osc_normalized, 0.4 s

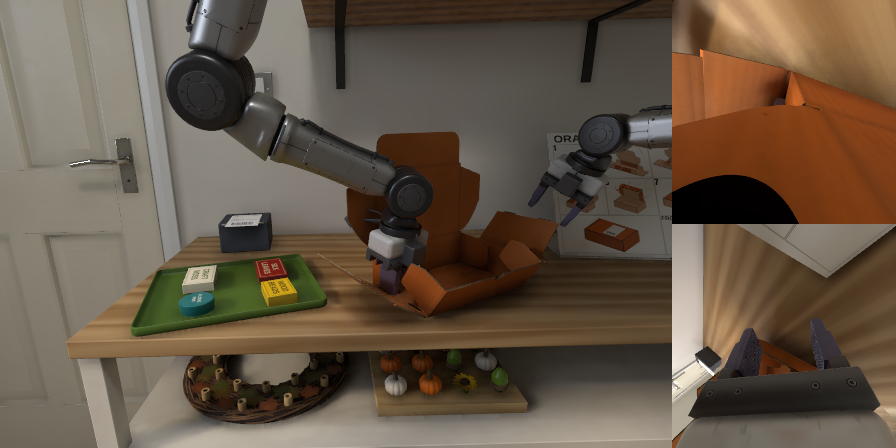R 373 -210 116, 43 24 -87, -58 -67 -47, 61. L 235 143 18, 13 11 -99, 60 -80 -1, 3. Base. Camera -381 241 288, 97 0 -25, -1 -100 -3

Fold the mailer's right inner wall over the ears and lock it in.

[-0.362, -0.148, -0.201, 0.183, 0.080, -0.394, -1.00, 0.000, 0.000, 0.000, 0.000, 0.000, 0.000, 0.91, 0.000, 0.000, 0.000]
